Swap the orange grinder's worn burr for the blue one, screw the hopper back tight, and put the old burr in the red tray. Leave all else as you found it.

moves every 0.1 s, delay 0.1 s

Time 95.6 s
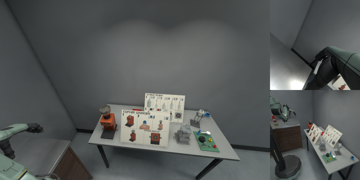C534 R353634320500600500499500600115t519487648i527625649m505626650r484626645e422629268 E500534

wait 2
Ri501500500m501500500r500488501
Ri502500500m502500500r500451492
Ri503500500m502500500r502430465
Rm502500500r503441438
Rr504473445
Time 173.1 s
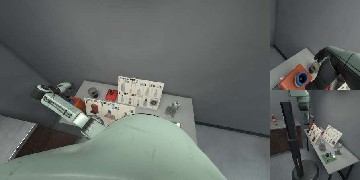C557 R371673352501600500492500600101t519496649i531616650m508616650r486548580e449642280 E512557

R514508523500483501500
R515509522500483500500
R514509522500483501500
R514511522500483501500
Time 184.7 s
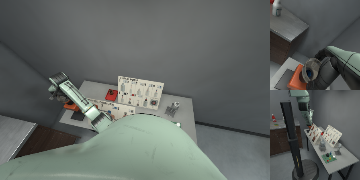C557 R365666342500600500411500546084t518505649i531608650m509608649r486552567e455645283 E512557

R500501500501539499500
R499501500500539499500
R499501500500538500500
R500501500501538500500
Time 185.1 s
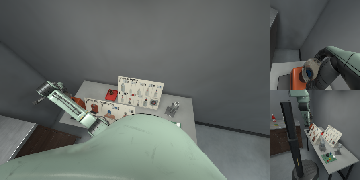C557 R365666342500600499451500587084t518505649i531608650m508608649r486552567e450644277 E512557

R500501500500539499500
R499501500500539499500
R499501500500538500500
R499501500500538500500t505535497
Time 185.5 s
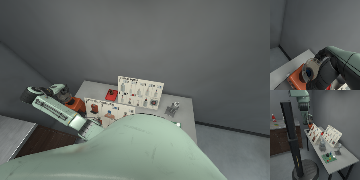C557 R365666342500600500507500600084t518505649i531608650m508608649r486552567e439636276 E512557

R499501501500536500500
R499501501500533500500
R499500500500528500500
R500500500500516500500
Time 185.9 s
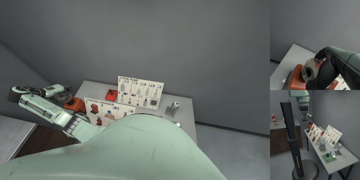C557 R365667342500600500555500583084t519505649i531608650m508608649r486552567e428622280 E512557

hold
hold
R499501501500500500500t503523499i499489500m500489499
R499501501500499500500t500505500i500497500m500497500
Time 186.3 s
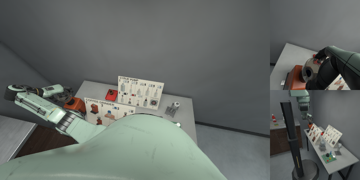C557 R365667342500600500562500578084t520505649i531608650m508608649r486552567e427621280 E512557

R499501501500498500500t499500500i500501500m500501500
R499501500500498500500t499499500
R499500500500498501500i500501500m500501500
R500500500500497501500t501500500i500501500
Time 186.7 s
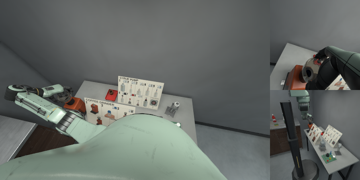C557 R365667342501600500560500580088t518503649i531610650m507610649r486552567e427622280 E512557

R500500500500492500500t501497500i500503500m501503500
R500500500500485500500t501492500i500507500m501507500r500498504
R501500500500476500500t500492500m501508500r500497508
R501500500500469500500t500496500i500503500m500504500r500497509
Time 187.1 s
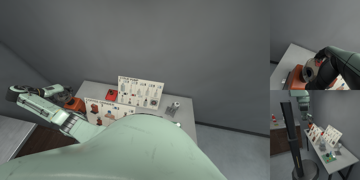C557 R365667342500600500545500589099t519497649i531615650m508615649r486551569e433629278 E512557

R501500500500465501500r500499507
R501500500500463501500r500500505
R501500500500463500500r500500503
R501500500500464500500
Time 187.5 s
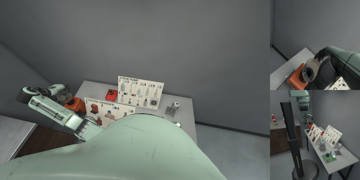C557 R365666342501600500492500600103t519495649i531617650m508618649r486549578e444641276 E512557

R501501501500464501500
R501500501500463501500
R501500500499463501500
R500500500499463501500
